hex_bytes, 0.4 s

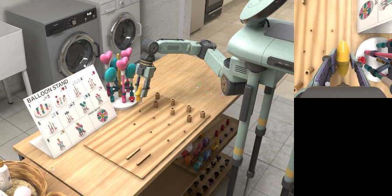R -40 942 1521, -21 94 -27, -79 0 62, 36. Base. Camera 1068, 0 54 84, 100 1 0

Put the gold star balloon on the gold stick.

64793337A800800800FFF800800800
